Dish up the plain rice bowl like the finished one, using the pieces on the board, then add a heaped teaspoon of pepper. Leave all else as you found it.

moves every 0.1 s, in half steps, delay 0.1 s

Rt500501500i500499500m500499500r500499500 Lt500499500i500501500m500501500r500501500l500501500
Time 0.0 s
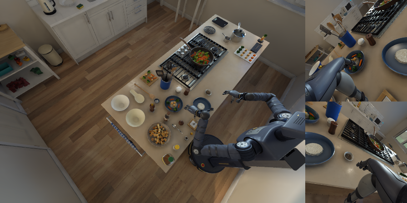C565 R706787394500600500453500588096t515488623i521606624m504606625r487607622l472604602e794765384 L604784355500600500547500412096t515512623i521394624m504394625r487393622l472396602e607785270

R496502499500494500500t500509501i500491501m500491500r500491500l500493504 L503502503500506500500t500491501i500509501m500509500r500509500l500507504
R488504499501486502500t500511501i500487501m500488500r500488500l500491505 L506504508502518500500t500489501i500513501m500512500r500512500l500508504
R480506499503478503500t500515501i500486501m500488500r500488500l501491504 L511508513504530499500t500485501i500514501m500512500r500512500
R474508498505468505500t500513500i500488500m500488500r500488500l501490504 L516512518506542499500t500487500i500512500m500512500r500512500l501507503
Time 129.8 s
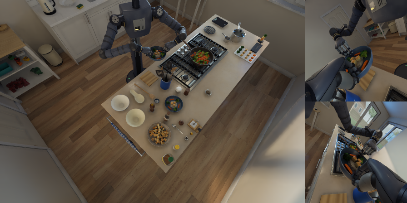C565 R497745498523597508591476535000t515540624i520553626m504554626r488559621l472549609e389730485 L543746514477597493593524527000t515457623i523443625m506443625r490458556l478458551e595742585

R443454481500494500500 L440450494500492500500
R452460485500494502500 L448458496500492502500
R462466487500496502500 L458464496500494502500
R472474489500496500500 L470472497
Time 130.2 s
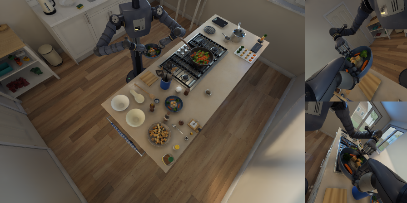C565 R484735494523597509589476539000t515540624i520553626m504554626r488559621l472549609e381725487 L529736512478597492591524533000t515457623i523443625m506443625r490458556l478458551e594740577

R479482491 L478480499500498500500
R487488495 L485486501
hold
hold
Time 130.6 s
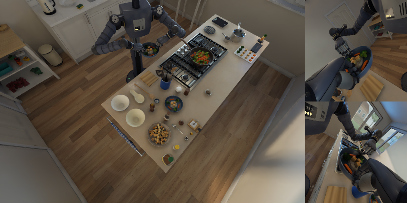C565 R481733493523597510588475540000t515540624i520553626m504554626r488559621l472549609e379724488 L525733512478597492591524533000t515457623i523443625m506443625r490458556l478458551e593739574

hold
R500486500t502522490m501493497r500497499 L502484500
R500470498 L500468498
R499448498 L500448498
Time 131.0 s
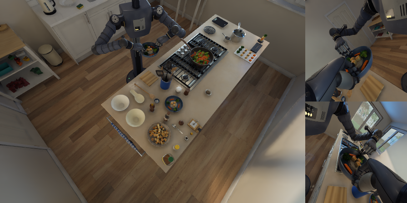C565 R481731493523597510588476540000t515540624i520553626m504554626r488559621l472549609e380723487 L526731511478597491591524533000t515457623i523443625m506443625r490458556l478458551e593738572

R499432498e517466481 L500432498
R500424498e523462479 L500424498
R500424498e525464479 L502422499
R500434498e523468483 L502432499
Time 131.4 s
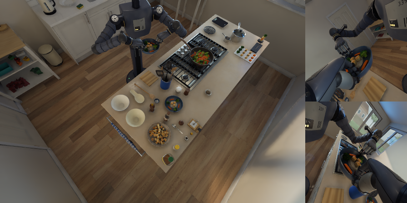C565 R481715492523597509588476540000t515540624i520553626m504554626r487559621l472549609e384716483 L526715511478597492591524533000t515457623i523443625m506443625r490458556l478458551e594729564

R500446498e520472486 L500446500
R500460498e512478491 L500460500
R500472500 L500472500
R500486502 L500486502
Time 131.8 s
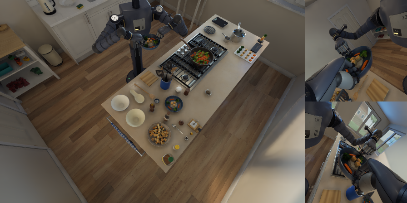C565 R482706492523597509588476540000t515540624i520553626m504554626r487559621l472549609e387711480 L526706510478597491591524533000t515457623i523443625m506443625r490458556l478458551e593724559

L500494502t501480491r500499499
hold
hold
hold
B499500496
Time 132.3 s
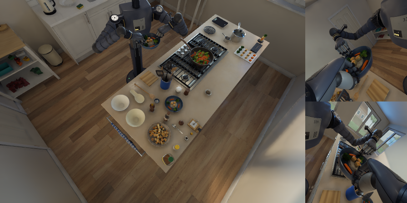C565 R482705492522597510588476540000t514540624i520553626m504554626r488559621l472549609e387711480 L526705510478597492591524533000t515457623i523443625m506443625r490457556l478458551e593723559

B498500490
B496500483
B494500476
R494494501 L495494503 B492500469
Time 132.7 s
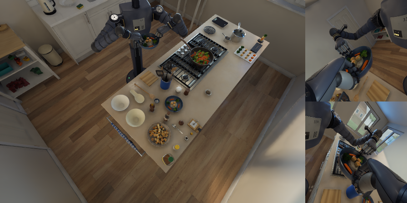C565 R477705492523597509590476536000t514540624i520553626m504554626r488559621l472549609e381711486 L522706509477597493593524529000t515457623i523443625m506443625r490457556l478458551e591724555

B490500462
R495496503 B489500456
R497498503 B488501450
L500498502 B487501445
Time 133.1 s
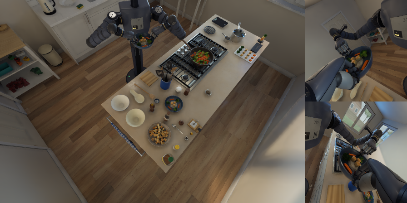C565 R461705496524597505594476524000t514540624i520553626m504554626r487559621l472549609e366711502 L508705507476597496596524517000t515457623i523443625m506443625r490457556l478458551e583723543

R498498501 B485501441
B484501436
B483501431
B482501428
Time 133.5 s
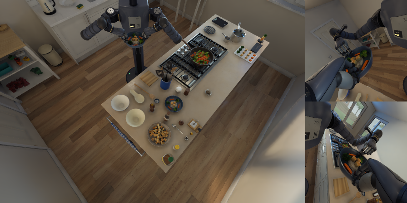C565 R440705506524597501597476505000t514540624i520553626m504554626r487559621l472549609e349711530 L488705507476597500597524498000t515457623i523443625m506443625r490457556l478458551e569723527

B481501425
B480501421
B480502419
R499496504 B479502418
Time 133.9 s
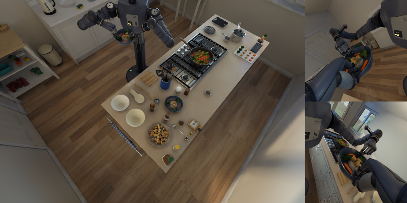C565 R418705522524597495595476482000t514540624i520553626m504554626r487559621l472549609e335711568 L465705512477597506594524475000t515457623i523443625m506443625r490457556l478458551e548723513

B479502418
B479502418
B480502417
B480502418
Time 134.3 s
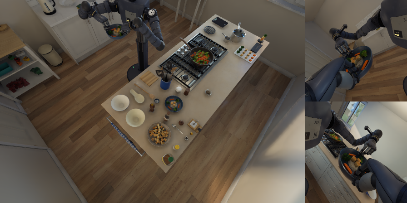C565 R399705546522597489588475459000t514540624i520553626m504554626r487559621l472549609e330711611 L442705524479597512584524452000t515457623i523443625m506443625r490457556l478458551e523723504

B480502420
B480502422
B481502425
B482502428
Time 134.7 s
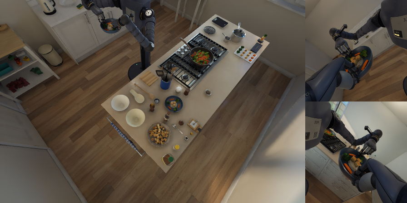C565 R387705572519597484575475439000t514540624i520553626m504554626r487559621l472549609e336711652 L423705540483597516570524433000t515457623i523443625m506443625r490457556l478458551e497723501

R502498500 B483501432
B484501436
B485501440
B486501444
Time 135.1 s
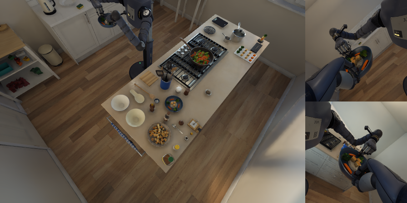C565 R383705595515597481561475425000t514540624i520553626m504554626r487559621l472549609e348711683 L412705557486597520555524420000t515457623i523443625m506443625r490457556l478458551e476723503

B487501449
Rt503522490m500494498 B489501455
B491501462
B493501469
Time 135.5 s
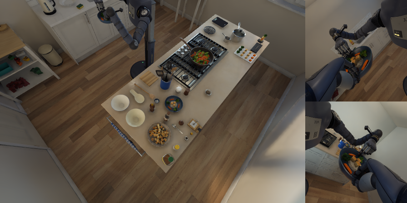C565 R383705613512597478549475416000t515540624i520553626m504554626r487559621l472549609e361711704 L406705571489597521543524413000t515457623i523443625m506443625r490457556l478458551e462723508

R501498496 B494501475
R501498496 L501498494 B495501482
L503498497 B497501488
hold
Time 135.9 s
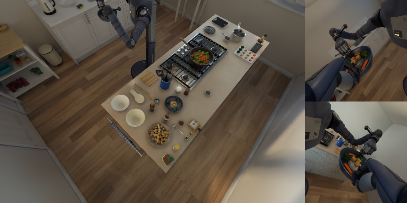C565 R383705618511597478545475414000t515540624i520553626m504554626r487559621l472549609e366711711 L404705575490597522539524411000t515457623i523443625m506443625r490457556l478458551e457723510

B503501499
L501498496 B508501501
B513501501
B518501500
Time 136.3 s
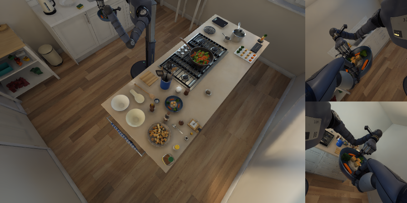C565 R381705616511597478546475415000t515540624i520553626m504554626r487559621l472549609e363711709 L403705573490597522539524411000t515457623i523443625m506443625r490457556l478458551e455723508

B523501500
B527500499
R498498500 B532500499
B537500501
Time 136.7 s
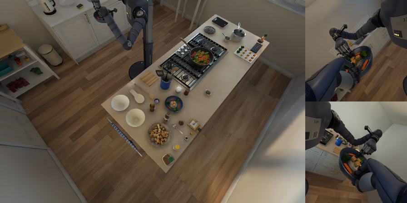C565 R371705609511597478547476415000t515540624i520553626m504554626r487559621l472549609e352711702 L393705566490597522541524412000t515457623i523443625m506443625r490457556l478458551e446723503

B541500503
B545500503
B550500504
B553500505
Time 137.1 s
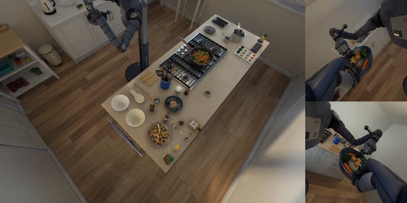C565 R351705596512597479549476417000t515540624i520553626m504554626r487559621l472549609e333711690 L374705554489597521543524413000t515457623i523443625m506443625r490457556l478458551e432723493

B556500506
B559500508
B562500509
B564500509
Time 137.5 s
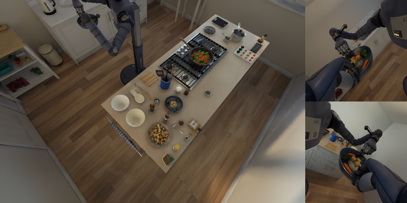C565 R332705582512597479551476418000t515540624i520553626m504554626r487559621l472549609e308711674 L356705541489597521545524414000t515457623i523443625m506443625r490457556l478458551e413723480

B566500510
B568500511
B569500512
B570500512
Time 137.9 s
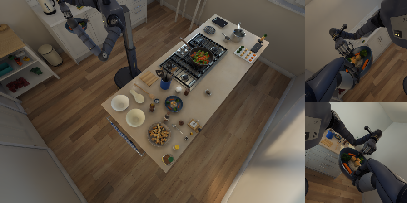C565 R304705561513597479554476420000t515540624i520553626m504554626r487559621l472549609e281711655 L330705520488597521548524416000t515457623i523443625m506443625r490457556l478458551e392723464

B570500513
B570500513
B570500513
B570500513
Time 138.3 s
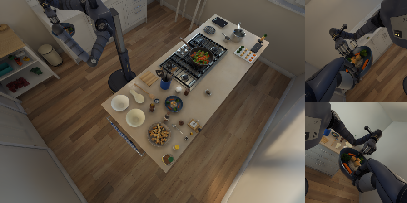C565 R282705543514597480557476421000t515540624i520553626m504554626r487559621l472549609e253711634 L309705503487597520551524417000t515457623i523443625m506443625r490457556l478458551e370723447

B568501514
B567501513
B565500511
B563500510
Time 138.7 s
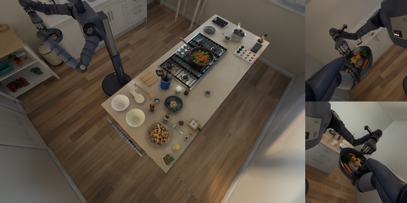C565 R259705523515597480560476423000t515540624i520553626m504554626r487559621l472549609e226711612 L287705484487597520554524419000t515457623i523443625m506443625r490457556l478458551e351723430

B560501512
Rm501493497 B557501511
B554500508
B551500507
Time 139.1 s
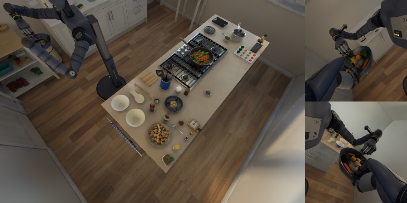C565 R240705504515597481562476425000t515540624i520553626m504554626r487559621l472549609e205711593 L269705466486597520556524421000t515457623i523443625m506443625r490457556l478458551e334723414

B547500509
B542500509
B538500508
B534500507
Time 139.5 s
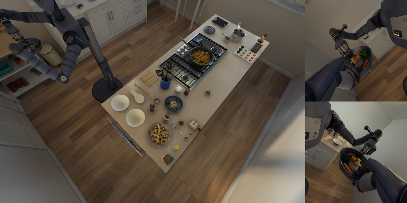C565 R226705490516597481564476427000t515540624i520553626m504554626r487559621l472549609e188711578 L256705453486597519558524422000t515457623i523443625m506443625r490457556l478458551e323723403

B530500505
B525500504
B519500504
B514500503
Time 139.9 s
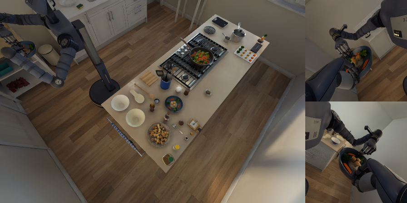C565 R217705481516597482565476428000t515540624i520553626m504554626r487559621l472549609e179711569 L248705444485597519559524423000t515457623i523443625m506443625r490457556l478458551e316723395

B509500502
R505496505 B505500501
B503500502
B506500507
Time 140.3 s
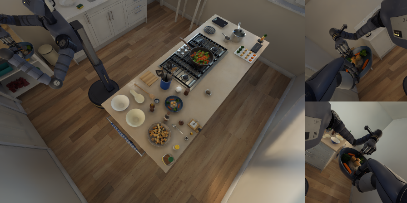C565 R216705480516597481565476428000t515540624i520553626m504554626r487559621l472549609e177711566 L247705443485597519560524423000t515457623i523443625m506443625r490457556l478458551e314723394

B512500514
B518501521
B523501527
B529501531
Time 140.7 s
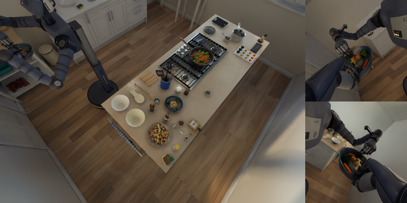C565 R214705470517597482569475432000t515540624i520553626m504554626r487559621l472549609e169711553 L247705435484597518564524427000t515457623i523443625m506443625r490457556l478458551e317723389

B534501536
R500498498 L502498499 B538502543
Rt502521491 B542502549
R502498499502500500500 B547502552
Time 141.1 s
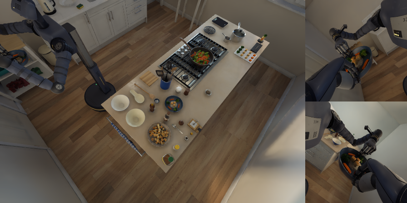C565 R210705447519597485578475442000t515540624i520553626m504554626r487559621l472549609e155711523 L248705417482597515573524436000t515457623i523443625m506443625r490457556l478458551e323723380

R501498496 B551503557
L501500494500498500500 B555503563
B558504565
R502498499500500500500 L505498497 B561504568
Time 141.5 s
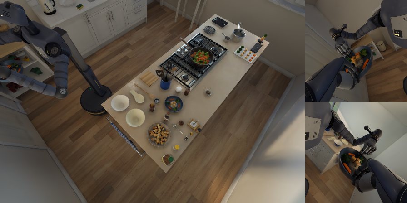C565 R210705412522597489587476458000t515540624i520553626m504554626r487559621l472549609e141711477 L252705390479597512584524452000t515457623i523443625m506443625r490457556l478458551e333723369

B563504571
B566505573
B567505576
B568505576
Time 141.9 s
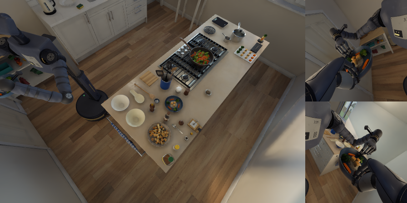C565 R218705372524597494595475479000t515540624i520553626m504554626r487559621l472549609e137711420 L265705360477597506593524472000t515457623i523443625m506443625r490457556l478458551e349723358

R504498499 L506498499 B569505576
B570505578
B569506578
B569506578
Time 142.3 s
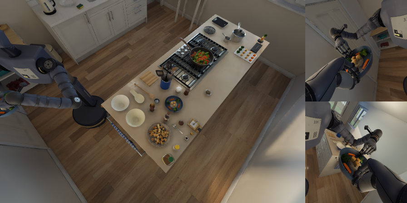C565 R237705332525597500597475502000t515540624i520553626m504553626r487559621l472549609e147711359 L285705332476597501597524495000t515457623i523443625m506443625r490457556l478458551e367723350

B568505575
B566505572
B564505572
B562505569
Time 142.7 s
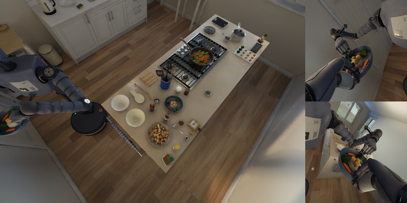C565 R264705299524597506594476524000t515540624i520553626m504553626r487559621l472549609e169711305 L311705310477597495595524518000t515457623i523443625m506443625r490457556l478458551e386723347

B559505565
B556504562
B553504557
B549504553
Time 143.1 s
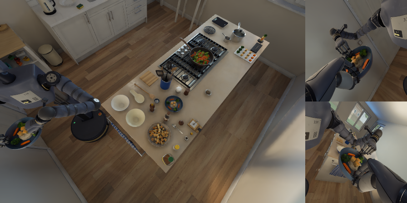C565 R293705277522597511587476543000t515540624i520553626m504553626r487559621l472549609e199711263 L336705297478597491590524537000t515457623i523443625m506443625r490457556l478458551e402723348

B545503548
R497496505 L499496506 B540503541
R495496505 L497496505 B536502536
B531502529
